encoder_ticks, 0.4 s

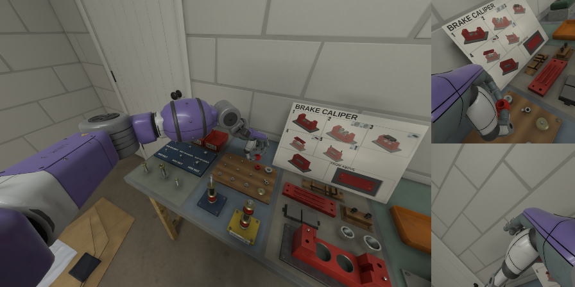R joints 38 50 21 129 -102 52 -103, 459 -226 468, 37 92 -9, 91 -35 21, 96, tips 15 -12 123, 21 106 124, 4 106 125, -13 107 122. L joints 96 33 -81 87 82 -50 17, 555 8 142, -14 -20 -97, -77 64 -2, 10, tips 18 -29 107, 18 -63 108, 6 -45 64, -10 -43 57. Torso joints 480. Base. Camera 142 28 522, 73 26 -63, 33 -94 0
2486,2619,2287,3517,889,2636,877,96,15,-12,123,21,106,124,4,106,125,-13,107,122,3139,2426,1123,3043,2977,1477,2245,10,18,-29,107,18,-63,108,6,-45,64,-10,-43,57,480,0,0,2048

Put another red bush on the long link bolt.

2485,2619,2286,3517,888,2636,878,96,15,-12,123,21,106,124,4,106,125,-13,107,122,3182,2596,1126,3279,2913,1431,2446,0,18,-33,104,19,-57,106,6,-44,64,-10,-43,56,480,0,0,2048
